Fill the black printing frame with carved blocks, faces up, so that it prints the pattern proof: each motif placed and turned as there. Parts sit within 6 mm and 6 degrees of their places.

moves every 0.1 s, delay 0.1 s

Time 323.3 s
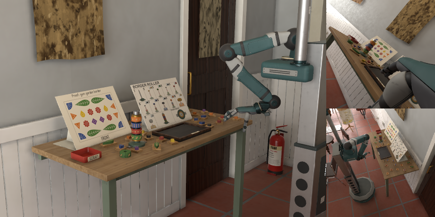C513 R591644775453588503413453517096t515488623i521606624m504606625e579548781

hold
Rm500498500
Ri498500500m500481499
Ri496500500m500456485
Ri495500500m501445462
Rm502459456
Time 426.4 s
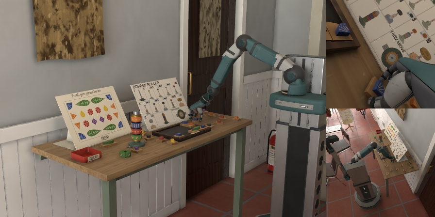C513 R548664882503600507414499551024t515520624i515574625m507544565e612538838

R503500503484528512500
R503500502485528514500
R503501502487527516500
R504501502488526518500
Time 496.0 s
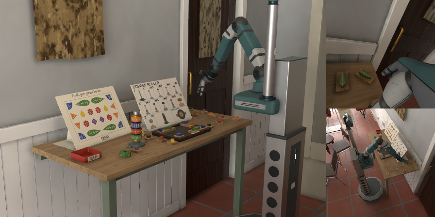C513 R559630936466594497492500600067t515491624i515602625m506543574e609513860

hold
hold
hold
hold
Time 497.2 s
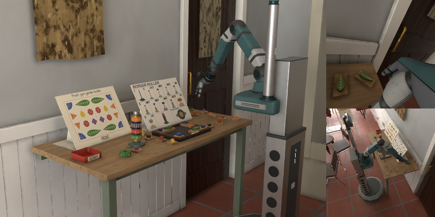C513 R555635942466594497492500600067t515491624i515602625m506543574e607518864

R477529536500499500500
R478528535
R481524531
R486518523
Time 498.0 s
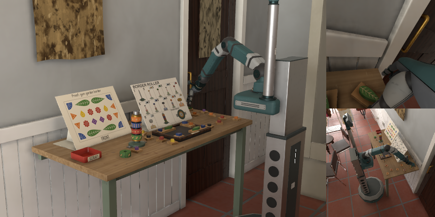C513 R542652963466594497491500600067t515491624i515602625m506543574e598544880

hold
R498502500t500507501i500493501
R496505500t500513501i500487501
R495507500501499500500t500512500i500488500
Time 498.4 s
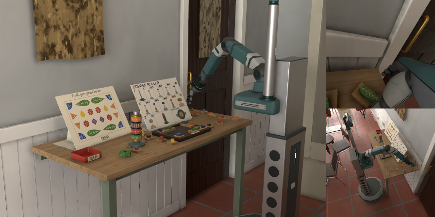C513 R541653963466594497491500600057t515497625i515595626m506543574e597545880

R495509499t500509499i500490499
R495509499t500509499i500490499
R497508500500500501500t500512500i500488500
R498507499t500512500i500487500
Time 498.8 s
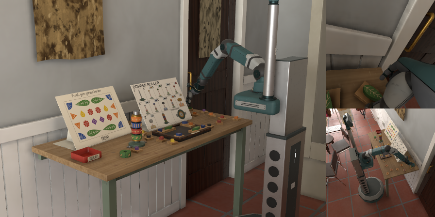C513 R540657963466594497490499599037t515510624i515581625m506543574e596548881

R499507499t500511500i500495500
R500506500t500508500i500495500
R500505500t500499500
R500505500t501502499i501492499m500500497
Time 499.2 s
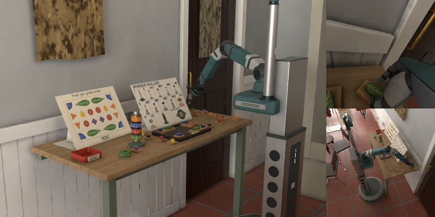C513 R539659963466594497490499599023t515521624i515573625m506543574e595549881

R500504500t500501500i500499500m499500500
R500503500t500506499i500497499m500500499
R500503500t499500500i500501500m500500502
Rt500503500i500496500m500500499
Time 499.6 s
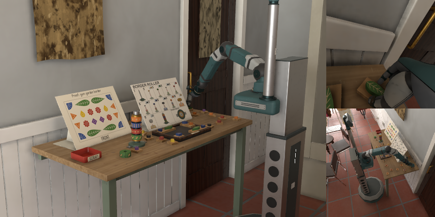C513 R539661962466594497490499599018t515523624i515569624m506543573e595551882

Rt500500501i500501500m500500501
Rt500505500i500496500m500500499
Rt500499500i500503500m500500501
Rt500505500i500498501
Ri500497500
Ri500496500
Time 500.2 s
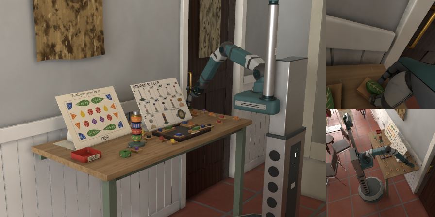C513 R539661963465594497490499599015t515526624i516569625m506543574e595551882

Rt500504500i500495500
Rt500504500
Rt500501500i500501500
Rt500503499i500497499
Rt500506498i500494498m500500497
R500498501
R501490500i501493499m500500497
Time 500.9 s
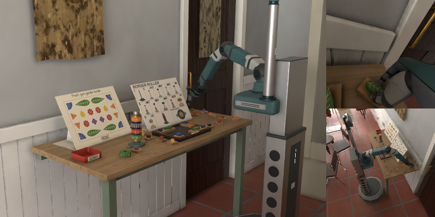C513 R539661962465594497490499599009t515530624i515565625m506543573e595551882

R502481498m500500497
R509475487m500500497
R517474474m500500497
R526481461
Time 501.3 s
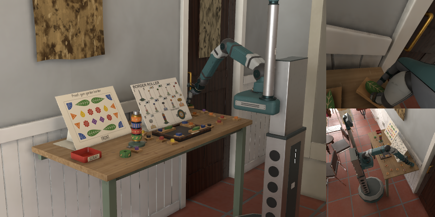C513 R542653959465594498490499600009t515530624i516564626m506543569e598539878

R532491451t501506499m500500497
R534498448499500500500
R533501447
R529501445m500501499
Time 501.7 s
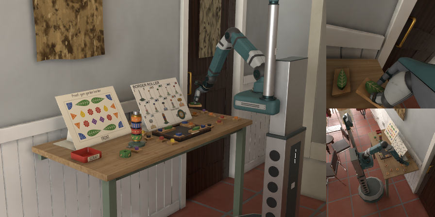C513 R554649941465594498491498600009t515530624i516564626m506543566e602528871

R523501443499498499500
R506501442499494499500
R487501443499490499500
R470501448500487499500
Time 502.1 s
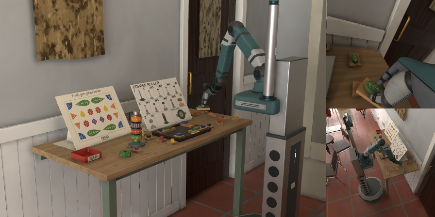C513 R563649916466594497487499599009t515530624i516564626m506544565e604519864

R459501452500485499500
R455500453500484499500
R455500452500484500500
R457500449500484500500
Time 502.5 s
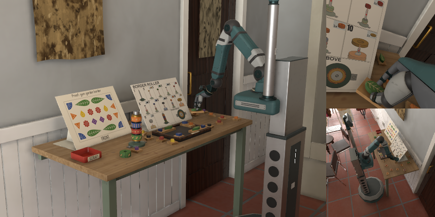C513 R548649896469594490466499594009t515530624i516564626m506544565e596517855

R460500447500484500500
R463500445500484500500
R466500443500484500500
R470500441500484500500
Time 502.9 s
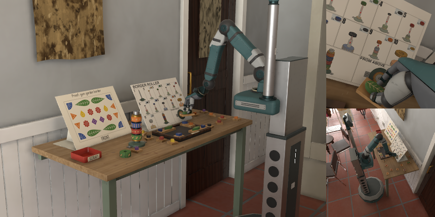C513 R531649874472595484445498584009t515530624i516564626m506544565e587517845

R473500440500485500500
R478500442500485500500
R482500446500487500500
R487500457500490500500
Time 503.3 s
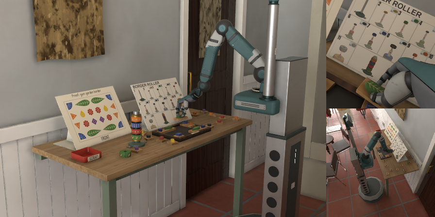C513 R520649850477595479427498569009t515530624i516564626m506544565e581517834

R492500470500493500500
R496500483
R498500493499499500500
hold
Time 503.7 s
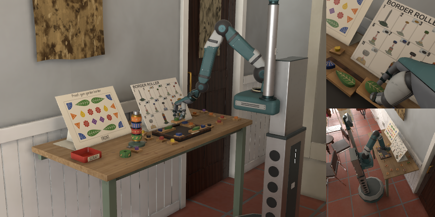C513 R517649837480595477420498560009t515530624i516564626m506544565e579517828

hold
hold
hold
R502506498499500502500
R504512496499501503500
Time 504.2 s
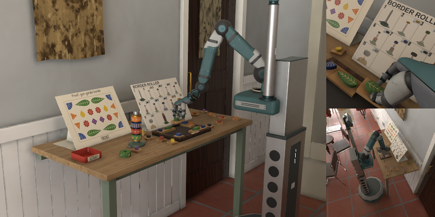C513 R516649837480595476420498560009t515530624i516564626m506544565e579517828

R502513497499501503500
R501512499
R500510500
R500508501
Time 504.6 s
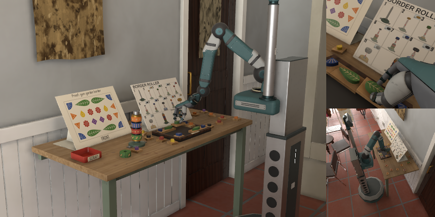C513 R517655836476594476421496561009t515530624i516564626m506544565e574523828

R500507502
R499505503
R499503503500500500500
R500503502
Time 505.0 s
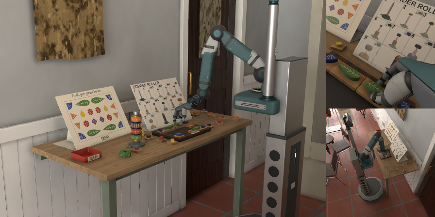C513 R517658837476594476421496562009t515530624i516564626m506544565e572525829

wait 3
Rt500503499i500497499
Rt499500500i500499500
Rt500498500i500502500
Rt500495500i500504500
Rt500496500
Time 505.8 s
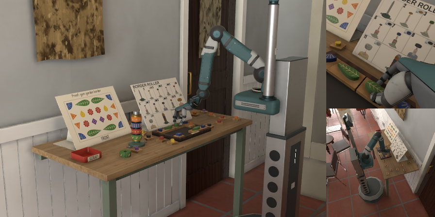C513 R517658837476594476421496562011t516529624i516566626m506544565e572525829

hold
Rt500497500
hold
R499495500m500500502
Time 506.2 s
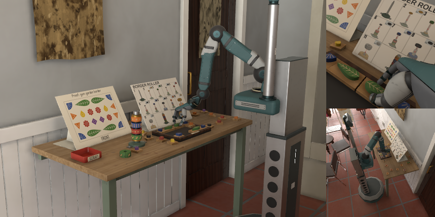C513 R517658837476594476421496562015t516526624i515568626m506544565e572525830

R498485500m500499505
R488480496500498499500m500499507
R468483490501495499500m500498504
R451489484501493499500m500499503
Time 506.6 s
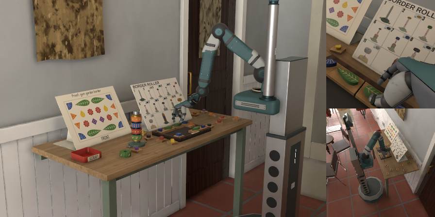C513 R515653836477594476421496561016t516525624i515569626m506543569e575521828

R443495479500492498500m500500502
R442497475500492498500t500500501
R443498472501492499500m500501502
R445499470501492499500
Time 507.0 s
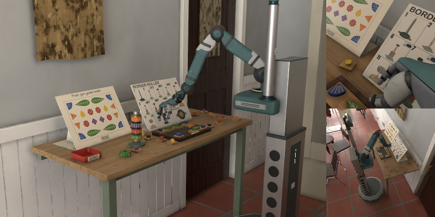C513 R491650828483595474414498551016t516525624i515569626m507542572e570525823

R449500470500493499500
R458500474500495500500
R470500481500496500500
R483499488
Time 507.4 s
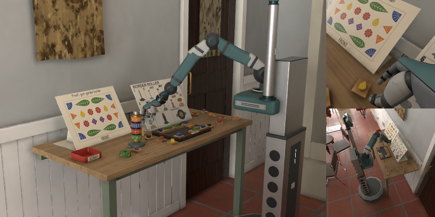C513 R468650815488596474409500541016t516525625i515569626m507543574e561537816

R494499495500499501500
hold
hold
R500500500
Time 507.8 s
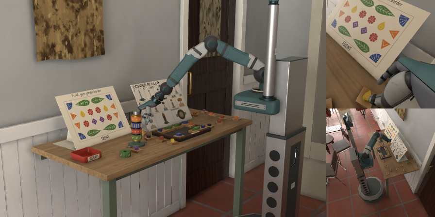C513 R465650813488596474408499540016t516525625i515569626m507543574e561538816

R499502499t500490500i500510500
R499506498500499500500t500487500i500513500
R499510496501498499500
R499514495
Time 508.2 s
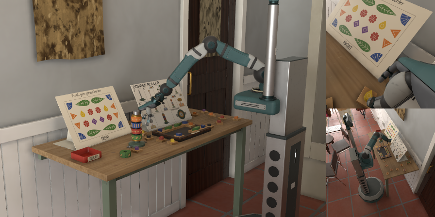C513 R465652812489596474408500539032t516514625i515580626m507543574e560540815

R499515496501499500500
R499514497
R500513499500499500500
R500511500
